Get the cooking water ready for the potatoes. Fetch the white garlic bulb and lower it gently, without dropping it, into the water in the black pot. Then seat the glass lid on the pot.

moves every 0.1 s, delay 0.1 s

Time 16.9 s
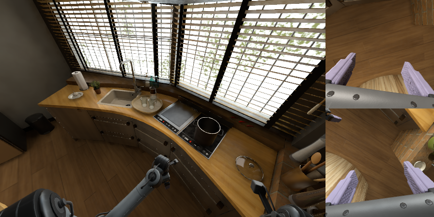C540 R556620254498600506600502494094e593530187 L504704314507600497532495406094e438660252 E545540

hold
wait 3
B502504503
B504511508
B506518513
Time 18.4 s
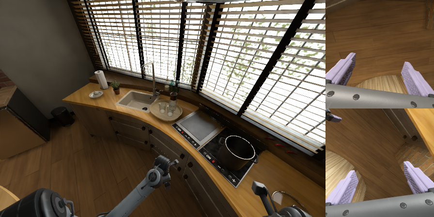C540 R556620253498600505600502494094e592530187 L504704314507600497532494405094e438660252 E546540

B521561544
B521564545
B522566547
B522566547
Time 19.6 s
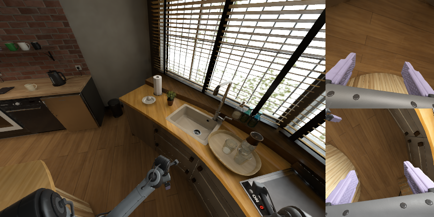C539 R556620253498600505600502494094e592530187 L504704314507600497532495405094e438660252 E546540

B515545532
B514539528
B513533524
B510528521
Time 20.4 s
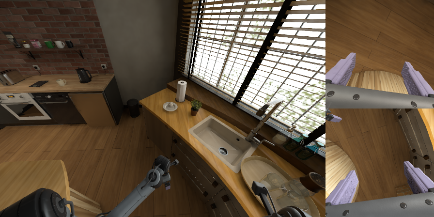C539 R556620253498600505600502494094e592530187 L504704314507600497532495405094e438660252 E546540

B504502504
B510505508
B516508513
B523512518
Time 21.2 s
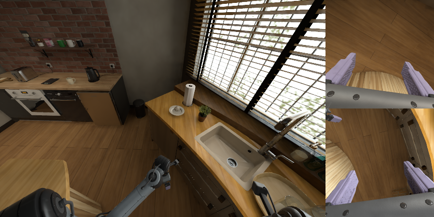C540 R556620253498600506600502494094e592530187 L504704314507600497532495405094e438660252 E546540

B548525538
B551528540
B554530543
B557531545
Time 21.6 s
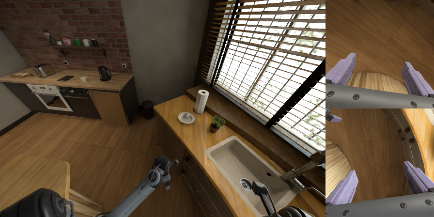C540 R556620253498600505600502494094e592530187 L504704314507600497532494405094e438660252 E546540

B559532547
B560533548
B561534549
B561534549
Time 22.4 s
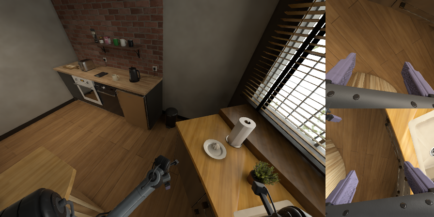C539 R556620253498600505600502494094e592530187 L504704314507600497532494405094e438660252 E546540

B553529542
B549526539
B545524536
B541522533
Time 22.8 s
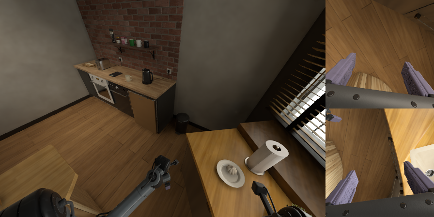C539 R556620253498600505600502494094e592530187 L504704314507600497532495405094e438660252 E546540

B537519529
B531516524
B525513520
B519510516
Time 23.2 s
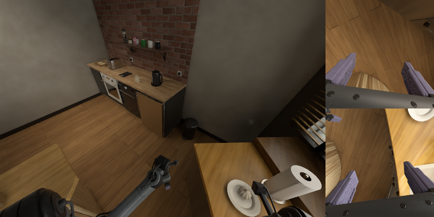C539 R556620253498600505600502494094e592530187 L504704314507600497532495405094e438660252 E546540

B509506511
B501503505
hold
hold
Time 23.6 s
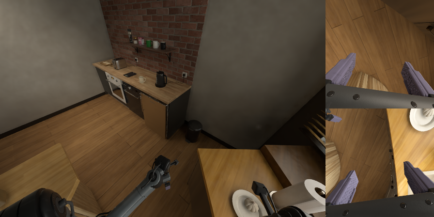C539 R556620253498600505600502494094e592530187 L504704314507600496532494405094e438660252 E546540

hold
hold
hold
E496501
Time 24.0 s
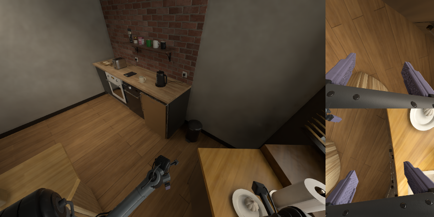C539 R556620253498600506600502494094e592530187 L504704314507600497532495405094e438660252 E546540

E479502
E452505
E420508
E391511
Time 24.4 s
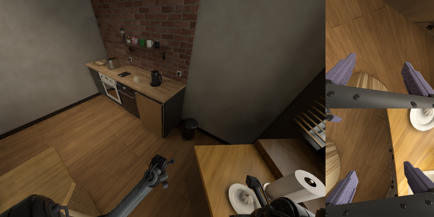C540 R554619258498600505600502502094e596530195 L497704314507600497540495408094e436659247 E541541

E368513
E352514
E344515
E344515
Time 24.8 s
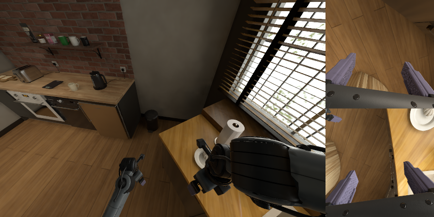C543 R533618282495600503585502553094e601529249 L455703301507600501581495442094e437658212 E510544

E353514
E370512
E395510
E425507
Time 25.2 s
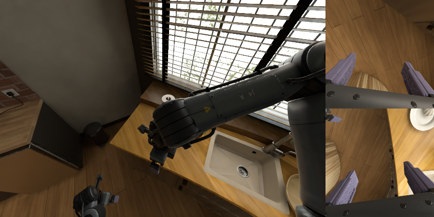C547 R495617291494600500534502594094e569528307 L422702259505600505600495504094e462657177 E472547

E457504
hold
hold
hold
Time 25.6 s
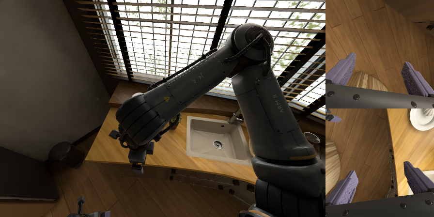C548 R480617288494600498509502600094e547528322 L417702238504600507595495529094e477657169 E457549

hold
hold
hold
R498508508502503503490
R496516518504506507500
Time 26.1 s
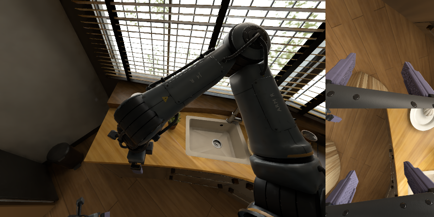C548 R479617288494600499509502600094e547528323 L417702237504600507595495530094e478657169 E457549

R495523526505508511500
R493527531506510513500
R493529532506510513500
R493529533506511514500
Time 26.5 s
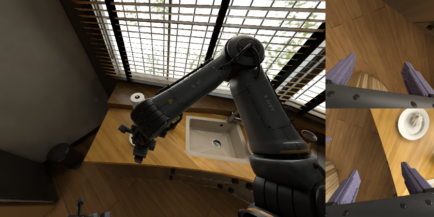C548 R476628300478597508522497597084e551535328 L417702237504600507595495530094e478657169 E457549

R493529534507511514500e513523511
R493529534507511514500e512523510
R493528533507510514500
R494528534507510514500
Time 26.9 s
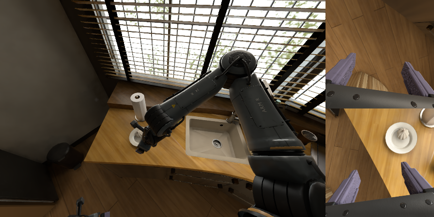C548 R473641315461589523539494592084e557545333 L417702237504600507595495530094e478657169 E457549

R494528534507511514500
R493528534507511514500
R492530534506510514500e516541507
R492533535506510514500e516543505
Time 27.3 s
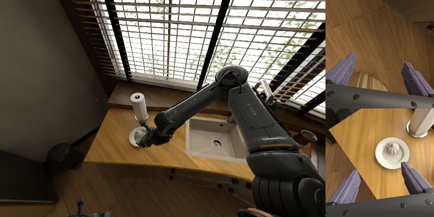C548 R470654330449577538555495584084e562559337 L417702237504600507595495530094e478657169 E457549

R491536535506510512500e510544502
R489538533506508510500e503544499
R486541531504506508500e494540497
R485541527503504507500
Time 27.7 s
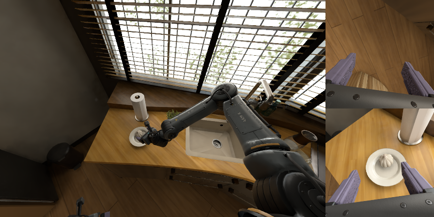C548 R466671345444565551566498575084e566578338 L417702237504600507595495530094e478657169 E457549

R484536521502502505500
R486531516
R489524511501500501500
R492516507
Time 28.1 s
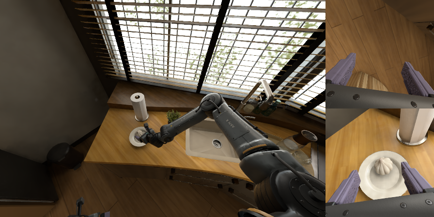C548 R460686354442561555569500573084e558590335 L417702237504600507595495530094e478657169 E457549

R495508503
hold
hold
hold
R494510506500500500497
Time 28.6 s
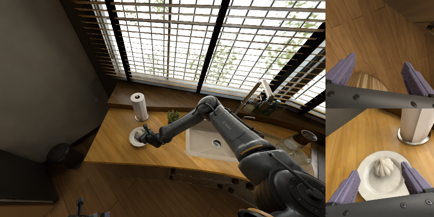C548 R458689355442560555569500573084e554593334 L417702237504600507595495530094e478657169 E457549

R489520514
R485526517
R485527517
R488524514
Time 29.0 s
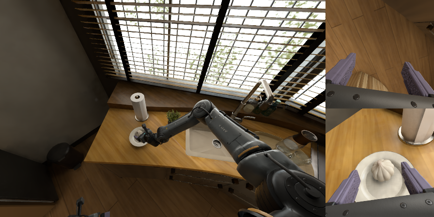C548 R454697360442560555569500573084e549599332 L417702237504600507595495530094e478657169 E457549

R491519510
R494516508
R495515506
R496514505
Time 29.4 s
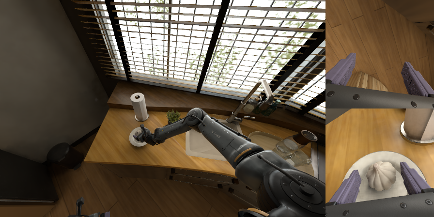C548 R449706365442560555569500573081e542606327 L417702237504600507595495530094e478657169 E457549

R496512503
R498507502
hold
hold
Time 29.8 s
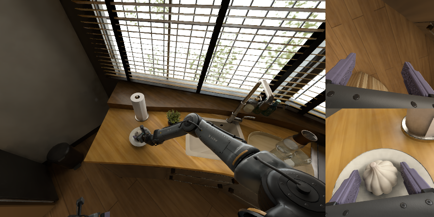C548 R448711367442560555569500573081e538611323 L417702237504600507595495530094e478657169 E457549

hold
R499500500500500500494
hold
hold
R500500500500500500494
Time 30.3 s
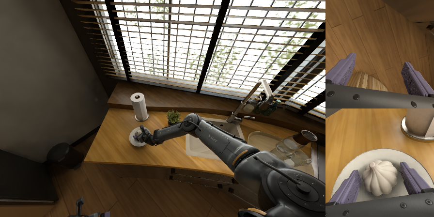C548 R448711367442560555569500573076e538611323 L417702237504600507595495530094e478657169 E457549

hold
R500500500500500500494
hold
R500500500500500500494
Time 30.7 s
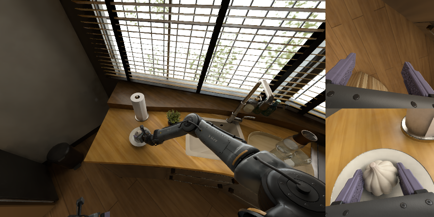C548 R448711367442560555569500573067e538611323 L417702237504600507595495530094e478657169 E457549

hold
hold
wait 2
R500486500e503487508
R500472500e508476515
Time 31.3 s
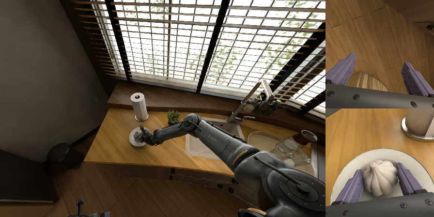C548 R448711367442560555569500573066e538611323 L417702237504600507595495530094e478657169 E457549

R502462503
R503459501
R505456501
R507454502
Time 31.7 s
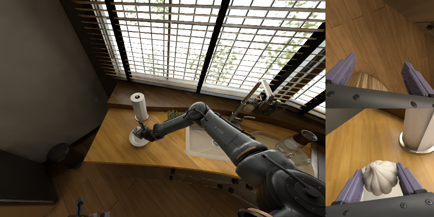C548 R449694367442560555569500573066e544599330 L417701237504600507595494530094e478657169 E457549

R511451503501500501500
R514450503e529467511
R515450503501500501500e528469508
R514452503e528474505
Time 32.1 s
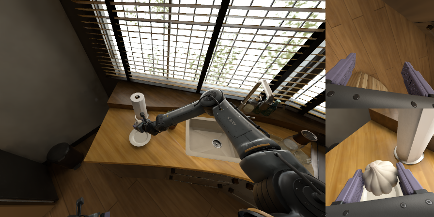C548 R454672368441559556569500573066e556585336 L417702237504600507595494530094e478657169 E457549

R513457503500499501500e528478503
R511464503e522481501
R508473502e516487500
R505482501501500500500
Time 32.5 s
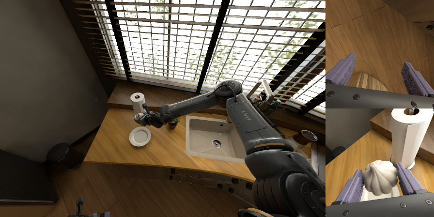C548 R459654369440558555568500573066e568575338 L417701237504600507595494530094e478657169 E457549

R503491501
hold
hold
hold
B498499499
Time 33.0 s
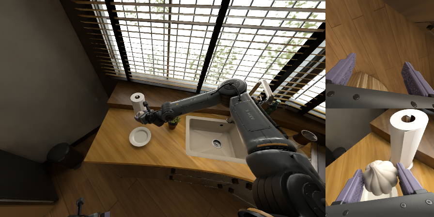C548 R460651369440558556568500573066e571573338 L417702237504600507595495530094e478657169 E457549

B492497497
B484494493
B476491490
B468489487
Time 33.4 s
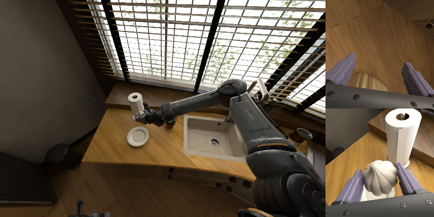C548 R460651369440558556568500573066e569573339 L417702237504600507595495530094e477657170 E457549

B461487484
B455484481
B450482478
B445481476
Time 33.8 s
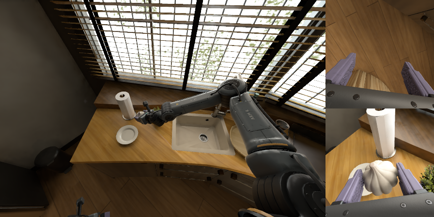C548 R460651369440558556568500573066e567573339 L417702237504600507595495530094e475657170 E457549

B441480475
B438479474
B436478473
B436478473
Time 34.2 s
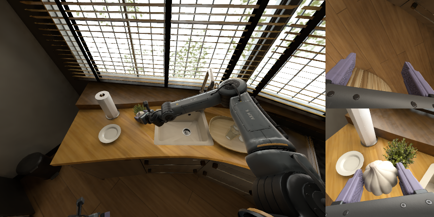C548 R460651369440558556568500573066e566573340 L417702237504600507595495530094e475657170 E457549

B436478473
B438479473
B441479474
B444480476
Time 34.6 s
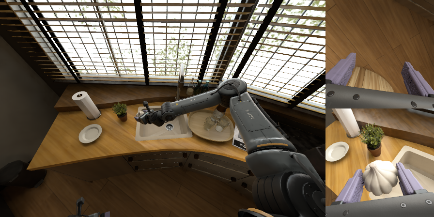C548 R461651369440558556568500573066e566573340 L417702237504600507595495530094e475657170 E457549

B448482479
B454484481
B461486483
B467489486
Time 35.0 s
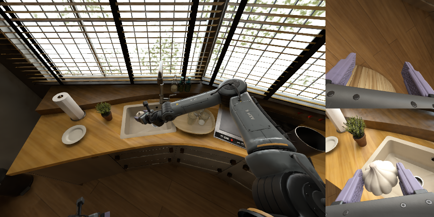C548 R461651369440558556568500573066e567573339 L418702237504600506595495530094e476657170 E457549

B474491489
B482493492
B491496496
B497498498
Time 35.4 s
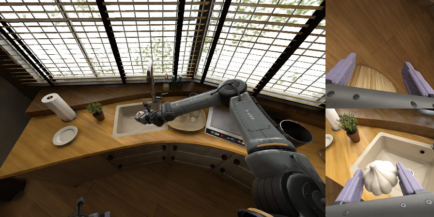C548 R461651369440558556568500573066e570573338 L418702237504600507595495530094e477657169 E457549

B495496497
B488491494
B480485491
B474480488
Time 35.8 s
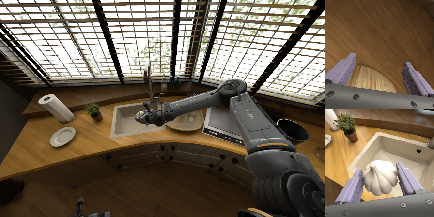C548 R460651369440558556568500573066e569573338 L417701237504600507595495530094e477657169 E457549

B468475485
B463471482
B458468479
B454465477
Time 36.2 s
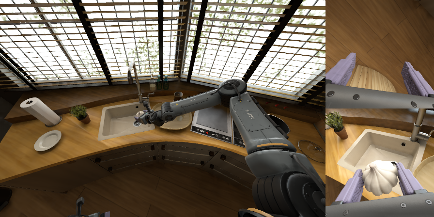C548 R460651369440558556568500573066e566573338 L417702237504600507595494530094e475657169 E457549

B451463476
B449461475
B447460474
B446459474
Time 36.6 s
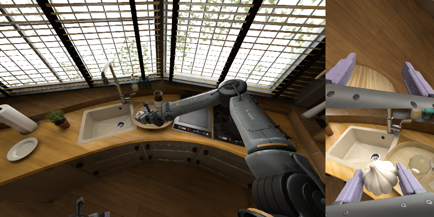C548 R460651369440558556568500573066e565573339 L417702237504600507595495530094e474657169 E457549

B446459474
B447460474
B448461475
B451463476
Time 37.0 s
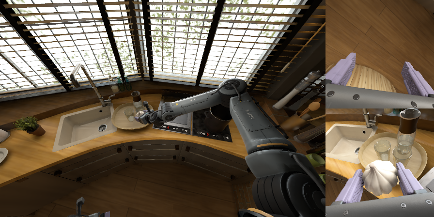C548 R460651369440558556568500573066e566573339 L417702237504600507595495530094e474657169 E457549

B455466478
B460469480
B465472482
B470477485
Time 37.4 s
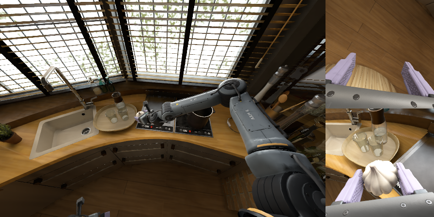C548 R460651369440558556568500573066e567573338 L417702237504600507595495530094e475657169 E457549

B475481488
B482486491
B489491494
hold
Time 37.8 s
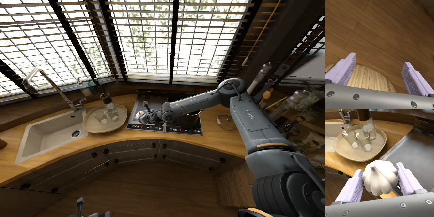C548 R461651369440558556568500573066e569573338 L418702237504600507595494530094e477657169 E457549

hold
hold
hold
hold
